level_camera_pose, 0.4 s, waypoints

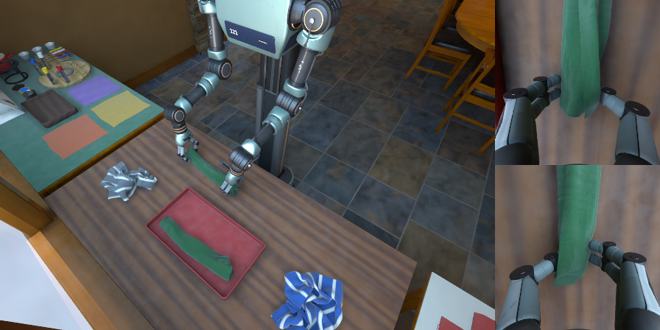R -280 927 790, 16 97 -19, -62 -5 -78, 29, tips 0 -22 142, 12 24 145, -12 24 145. L -76 925 607, -22 97 11, 62 5 79, 47, tips 0 32 145, 12 -32 146, -12 -32 146. Base. Camera 1724, 0 78 62, 100 0 0
R430732447516597481438495422029t500500500i500500500m500500500 L481731402478597511562505579047t500500500i500500500m500500500 B500500500

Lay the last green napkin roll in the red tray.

R430732447516597481438494422040t500493503i500504502m500504502 L481732402478597511562505579025t500485496i500512498m500512498
